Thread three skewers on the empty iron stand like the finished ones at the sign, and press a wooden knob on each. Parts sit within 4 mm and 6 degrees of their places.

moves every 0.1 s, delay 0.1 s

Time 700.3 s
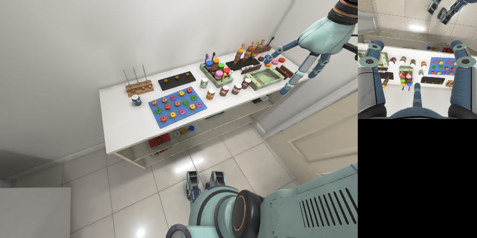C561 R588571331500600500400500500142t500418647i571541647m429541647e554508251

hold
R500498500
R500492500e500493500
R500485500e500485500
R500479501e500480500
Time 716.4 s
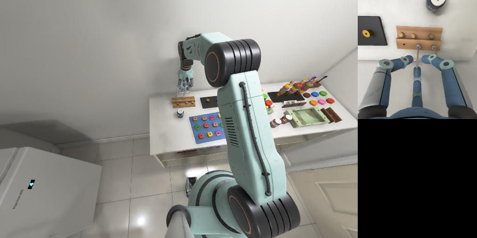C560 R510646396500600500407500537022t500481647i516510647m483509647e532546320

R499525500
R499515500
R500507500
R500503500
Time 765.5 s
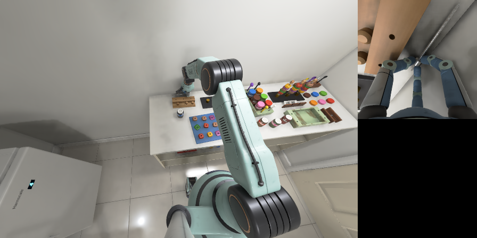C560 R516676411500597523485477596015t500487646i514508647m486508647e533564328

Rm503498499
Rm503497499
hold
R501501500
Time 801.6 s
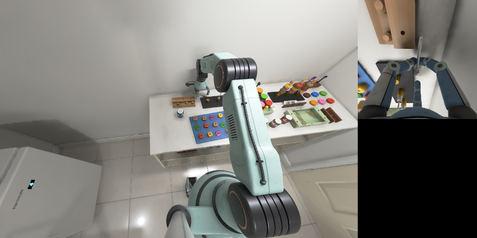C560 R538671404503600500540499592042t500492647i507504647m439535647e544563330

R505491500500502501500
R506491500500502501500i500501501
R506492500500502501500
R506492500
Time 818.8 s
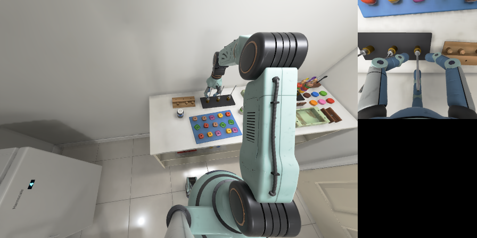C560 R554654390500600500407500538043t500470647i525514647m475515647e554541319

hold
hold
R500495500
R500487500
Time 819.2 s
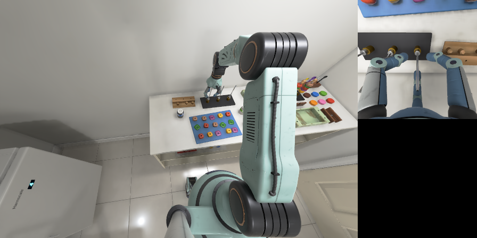C560 R554654390500600500407500538046t500469647i527515647m473516647e554541319

R501477499
R503467497
R508462493
R514461488500498500500
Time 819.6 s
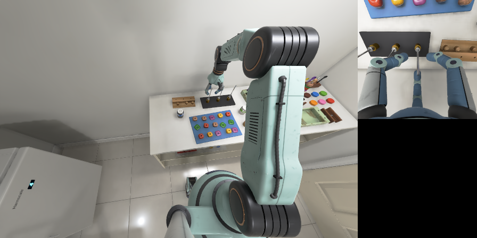C560 R554645390500600500407500538046t500469647i527515647m473516647e554536316

R522475481
R530499475500498500500
R534520473500497500500
R533530474500497500500
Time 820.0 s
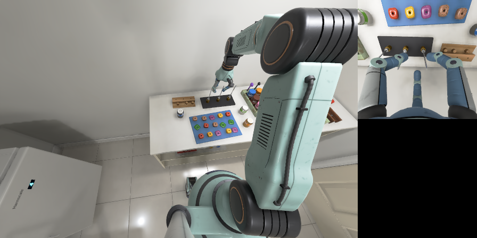C560 R563635382500600500406499535046t500469647i527515647m473516647e558527308

R530535476499498500500
R528537477499498499500
R526538479500497499500
R522536482
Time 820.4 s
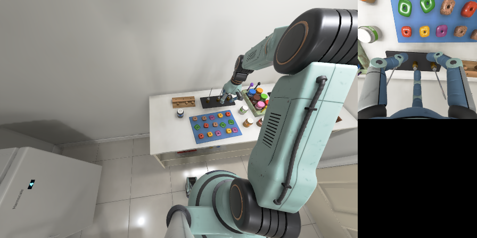C560 R577650372499600500405500532046t500469647i527515647m473516647e565529308

R518531485500498500500
R514524489
R509518492
R505511495
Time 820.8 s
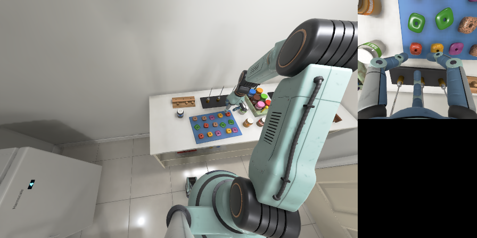C560 R585663365499600500404499529046t500469647i527515647m473516647e570533311

R502505498
R501501499
hold
hold
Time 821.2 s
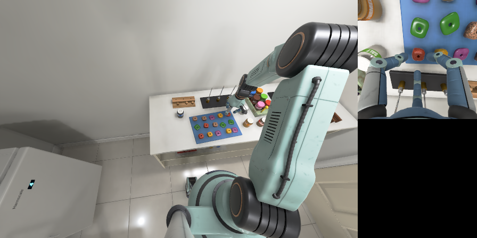C560 R586666363500600500404500529046t500469647i527515647m473516647e571535312

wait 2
R499505498500499500500
R499511496
R499516497
R500518498
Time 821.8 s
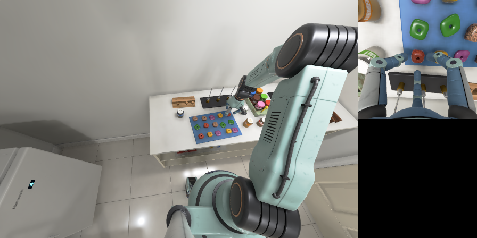C560 R586669363500600500404500528046t500469647i527515647m473516647e572536313

R500514499500500499500
R500508500
hold
hold
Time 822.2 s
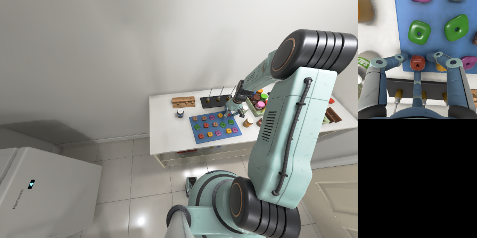C560 R586674362500600500404500528046t500469647i527515647m473516647e572539315

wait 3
Rt500505500i495498500m504498500
hold
Rt500505500i495497500m504498500
Rt500505500i495497500m504497500
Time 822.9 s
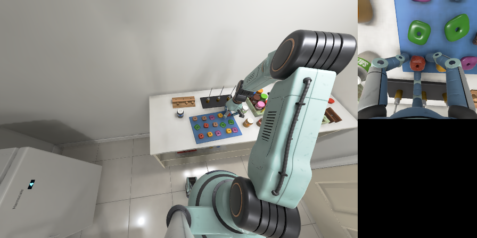C560 R586674362501600500404500528040t500473647i524514647m475514647e572539315

Rt500505500i495497500m504497500
Rt500505500i495497500m504497500
Rt500499500i500499500m504498500
Rt500503499i495497498m503498499
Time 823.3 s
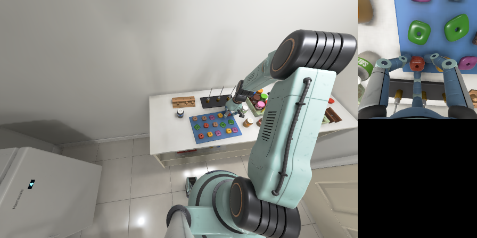C560 R586674362500600500404500528031t500477647i520512648m479512647e572539315

Rt500507497i491495496m507496497
Rt500507497i493496496m505497497
R500498500t500505498i495496497m504498498
R500494500
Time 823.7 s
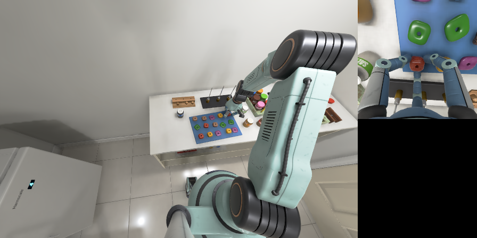C560 R586674362500600500404500528029t500477646i519512647m480511646e572539315

R498487501t500504499
R495481504i495496498
R490475509500501500500
R484471515500502500500
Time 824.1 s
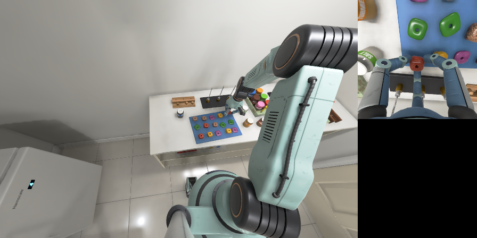C560 R585668363501600500404500528030t500477647i519512646m480512646e571536313

R478467520500502501500
R474466523500502501500
R474467523500503500500
R473467523500503500500
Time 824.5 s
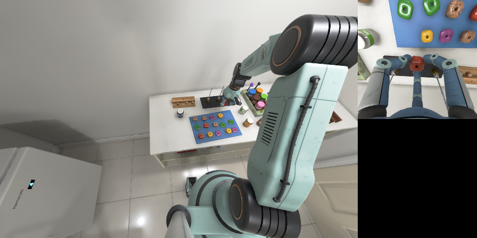C560 R575654372500600500405500532030t500477647i519512646m480512646e565531310

R473466524
R473466524500502501500
R474468524500503501500
R476471522
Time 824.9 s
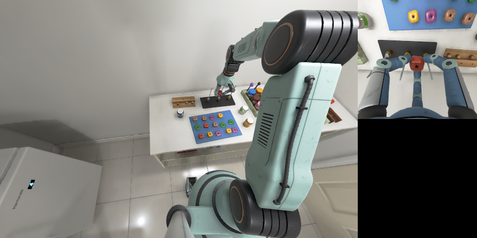C560 R563639382500600500406500535030t500477647i519512646m480512646e558529309

R479476519500502500500
R483481515
R488487510
R493493506
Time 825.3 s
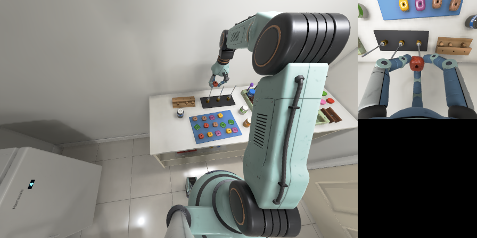C560 R555629390500600500407500537030t500477647i519512646m480512646e554530310

R497497503
R499499501
hold
Rt500505498i496496498m504496498
hold
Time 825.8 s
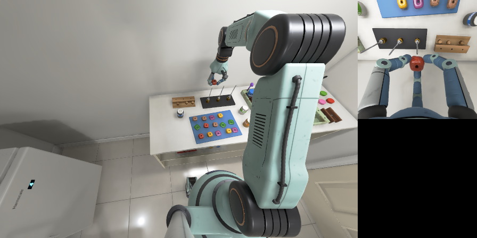C560 R554628391500600500407500537030t500477647i519512646m480512646e553531311

hold
R500506499
R500512498
R500514498
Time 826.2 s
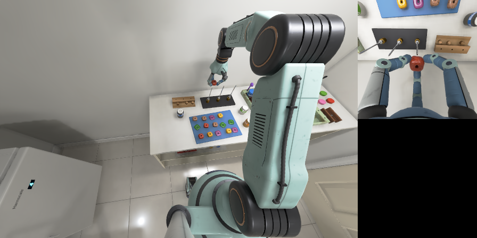C560 R554630391500600500407500537029t500477647i519511646m480511646e553531311

R500513499
R500512500
R500512500
R500511500
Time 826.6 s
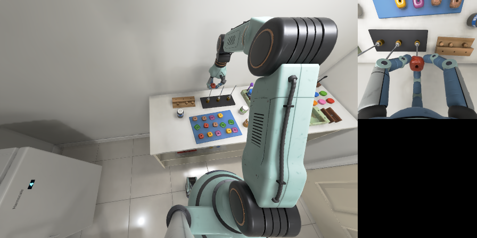C560 R554635390500600500407500537029t500477647i519511646m480511646e553532312

R500511500
R500513500
R500517500
R500522500
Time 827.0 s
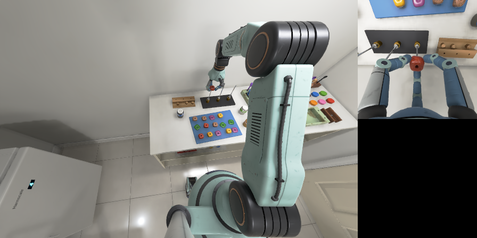C560 R554641390500600500407500537029t500477647i519511646m480511646e553534314

R500527500
R500530500
R500530500
R500526500
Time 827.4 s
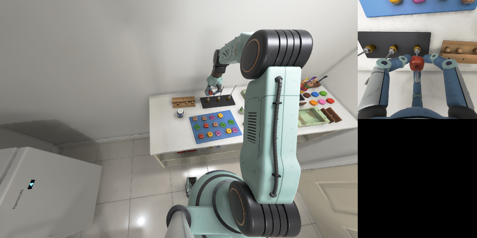C560 R554653390500600500407500537029t500477647i519511646m480511646e553539318

R500520500
R500512500
R500507499
hold
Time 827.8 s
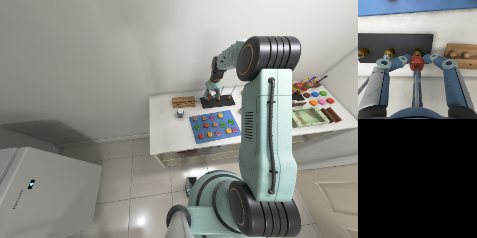C560 R554660390500600500407500537029t500477647i519511646m480511646e554544321

R500501500
Ri496496499m504498498
hold
Rt500504499i497497499m503498499
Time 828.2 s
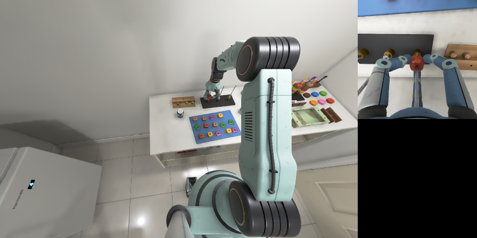C560 R554661390500600500407500537029t500477647i520511647m480511646e554544321

Rt500501500i499499499m501499500
Rt500499500i501501499m499500500
Rt500497500i503502500m497501500
Rt500495500i504502500m495502500
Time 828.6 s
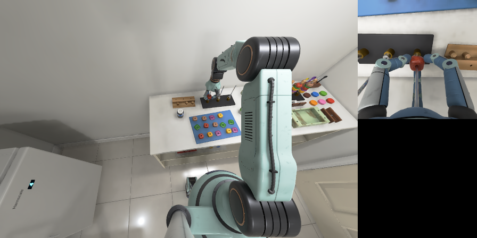C560 R554661390500600500407500537032t500476647i521512647m479512646e554544321

Rt500492500i506503500m493504500
Rt500495500m496503500
hold
hold
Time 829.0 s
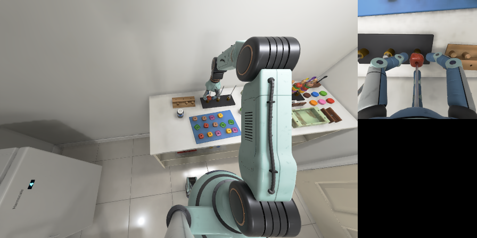C560 R554661390500600500407500537045t500469647i526515647m474515646e554544321

hold
R500498500
R500491500
R500483499
R499473498
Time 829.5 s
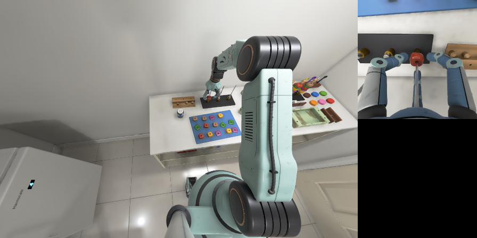C560 R554659390500600500407500537046t500469647i527516647m474515646e554543321

R499465497
R499457496
R498454494500501500500
R496458488
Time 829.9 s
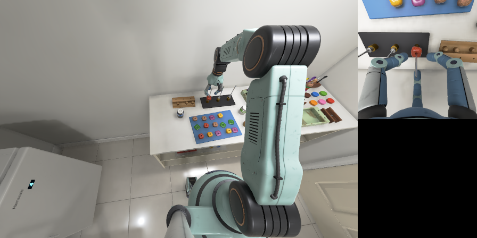C560 R553645389500600501407500537046t500469647i527516647m474515646e553535315

R495469480
R493495473499500500500
R491521468
R490535467
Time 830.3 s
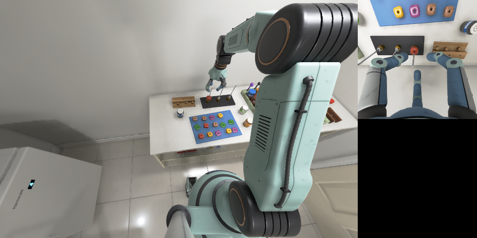C560 R551633381500600501408500538046t500469647i527516647m474515646e552525306

R490538468
R491538469
R492538470
R492535472
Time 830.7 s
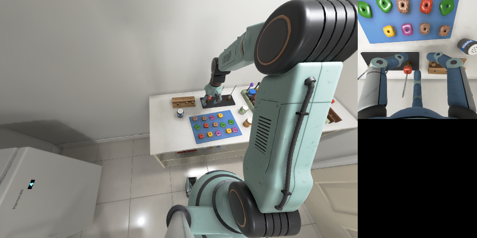C560 R547649367500600500408500538046t500469647i527516647m474515646e550525305

R493532475
R495526480
R496520484
R497512490500501500500
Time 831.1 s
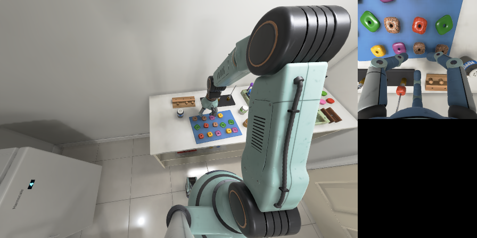C560 R544662356500600500408500538046t500469647i527516647m474515646e548527308

R498507494
hold
hold
hold
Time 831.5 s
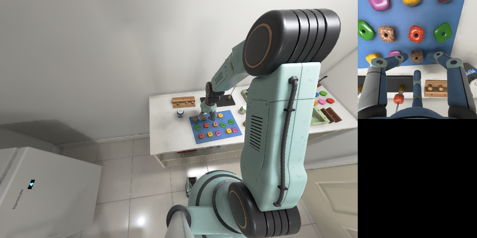C560 R543666353500600500408500539046t500469647i527516647m474515646e548528309

hold
hold
R501506501
R501512501500499500500
R501516501
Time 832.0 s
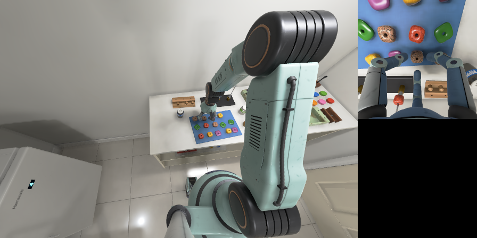C560 R543668354500600500408500539046t500469647i527516647m474515646e548529309

R500518500
R500514500
R500508500
hold
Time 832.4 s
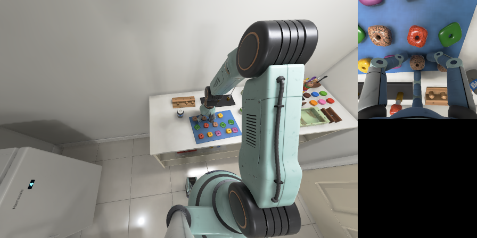C560 R543674354500600500408500538046t500469647i527516647m474515646e547534313

hold
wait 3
Rt500506500i496497500m504498500
hold
Rt500506500i495497500m504498500
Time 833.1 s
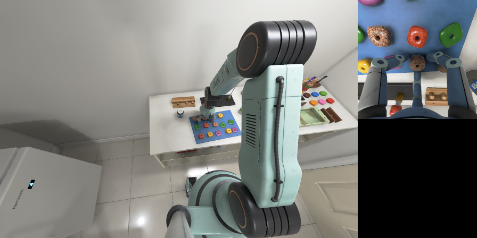C560 R543674354500600500408500538041t500472647i525514647m475515646e547534314

Rt500506500i495498500m504498500
Rt500506500i495498500m504498500
Rt500506500i495497500m504498500
Rt500500499i500499499m504497500
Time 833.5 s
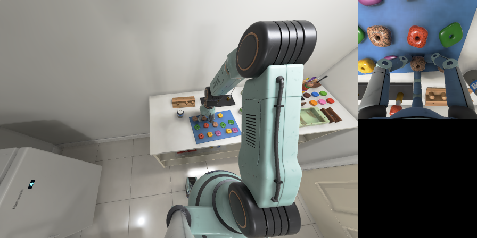C560 R543674354500600500408500538031t500478648i521513647m479512647e547534314

Rt500504498i496497498m503498499
Rt500508497i491494496m507496497
Rt500507497i492496497m505497497
R500498500t500505498i494496498m503498498
R500493500
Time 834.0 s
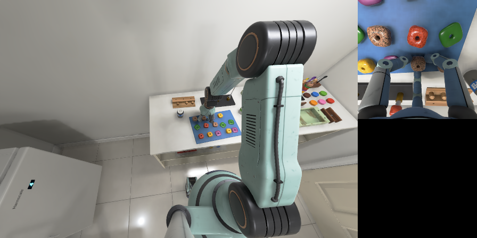C560 R543674354500600500408500538029t500479647i521513647m481512647e547534314

R502486502
R504479505
R509473512
R515468519
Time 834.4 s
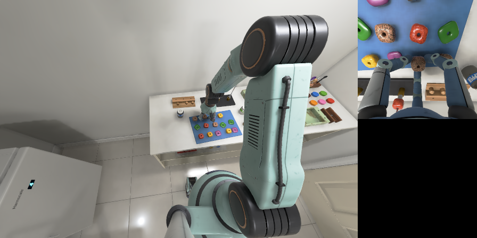C560 R544669355500600500408500538029t500479647i520513647m480512646e548531311

R519465526
R522463530499499500500
R524464531
R525465533500500500500
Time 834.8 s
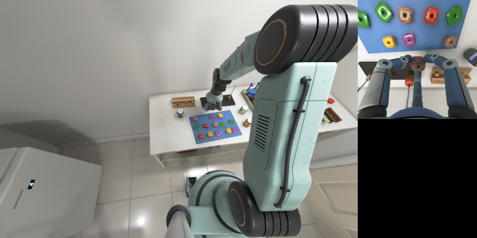C560 R552654365500600500407500538029t500479647i521513647m480512646e553526307

R525468534m505497498
R526470535t500505498i493495497
R525472534m506497498
R524475532
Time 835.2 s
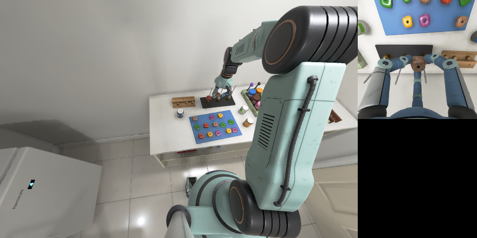C560 R563640379500600499407500538029t500479647i520513647m480512646e558528308

R520479527i494495497m505497498
R516484521i493494497
R511488515i494495497
R507493509t500504499i495496498m504498499
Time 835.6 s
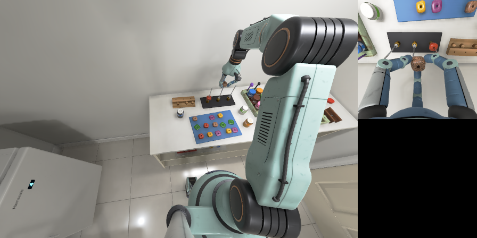C560 R572630391500600499407500538029t500479647i520512647m480512646e561533312

R503497504
hold
Rm504498498
R500500500
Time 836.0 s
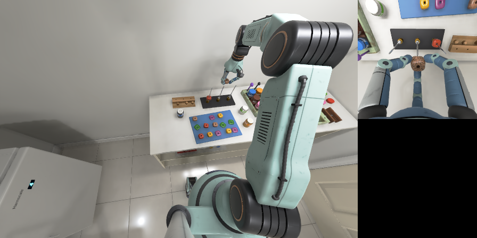C560 R574628394500600500407500538029t500479647i521512647m480512646e562534313

hold
hold
R500506501
R501512502
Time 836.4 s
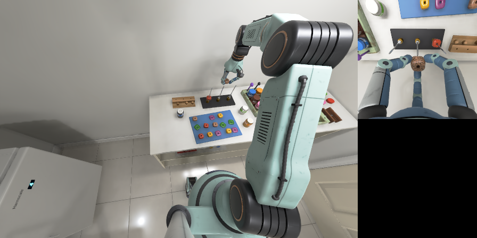C560 R574628394500600500407500538029t500479647i521512647m480512646e562534313

R501514502
R500513501
R500512500
R500511500
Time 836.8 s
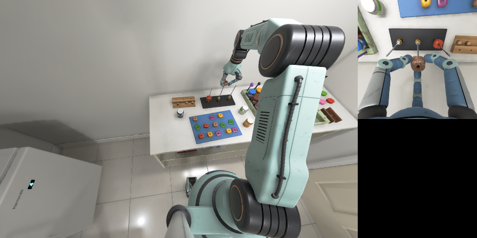C560 R574634394500600500407500538029t500479647i521512647m480512646e563537315

R500511500
R500511500
R500513500
R500516500
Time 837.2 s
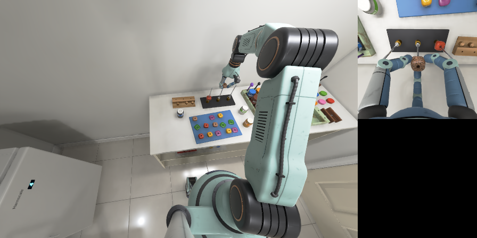C560 R574639394500600500407500538029t500479647i521512647m480512646e563538316

R500523499
R500528498
R500530498
R501530498
